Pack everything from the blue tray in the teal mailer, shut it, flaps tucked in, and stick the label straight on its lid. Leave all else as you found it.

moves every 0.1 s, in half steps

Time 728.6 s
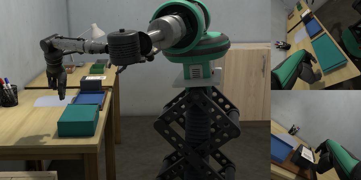C516 R466597708435576504424435504023t515520624i515573626m507544574r490540566l478539560e582528726 L426588551502597475512475404022t515480624i515427625m506457575r490460567l479461560e491533490

hold
hold
hold
hold
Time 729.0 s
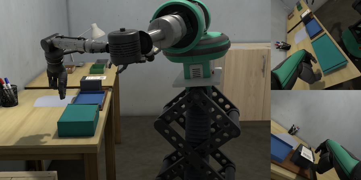C516 R467597709435576503424435504023t515520624i515573626m507544574r490540566l478539560e582528726 L426588552502597475512475404022t515480624i515427625m506457575r490460567l479461560e491533491

hold
R495526504501500518500t500501500i500497500
R488548503501500535500t500505500i500494500
R477558498500498539500i500493500
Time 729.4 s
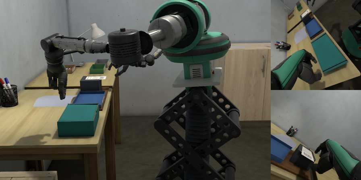C516 R465601709427568504432427503021t515521624i515570626m507544574r490540566l478539560e576531727 L426588552502597475512475404022t515480624i515427625m506457575r490460567l479461560e491533490

R466548497501500533500t500505500i500493500
R460534496502500522500t500504500i501493500
R460520496501500512500t500504500i501493500
R465506499t500504500i501493500
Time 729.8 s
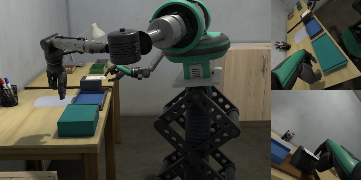C516 R457609709416554504446416502011t515527624i516562626m507544574r490540566l478539560e562540726 L426588552502597475512475404022t515480624i515427625m506457575r490460567l479461560e491533490

R471502500t500504500i501493500
R482500501t500504500i501493500
R490500501t500505500i501493499
R496500499t500505500i500499499
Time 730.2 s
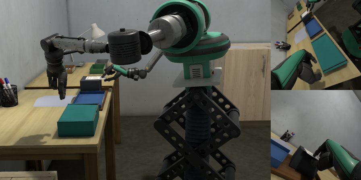C516 R453609709416554504446416502002t515532624i516555627m507544574r490540566l478539560e559542725 L426588552502597475512475404022t515480624i515427625m506457575r490460567l479461560e491533490

R498502499500500500500t500505500
Rt500505500
R500502500t500505500
Rt500505500
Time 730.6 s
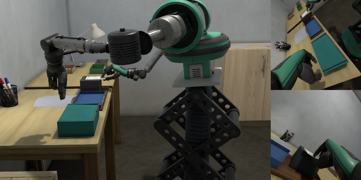C516 R452609709416554504446416502000t515537625i516556626m507544574r490540566l478539560e559542725 L426588552502597475512475404022t515480624i515427625m506457575r490460567l479461560e491533490

Rt500506500
R500496500501500502500t500504498i501495498r500500499l501500499
R504484501500500508500t501509496i502489496m500500497r500500497l501500498
R511470501501500518500t501512495i502484494l501500497
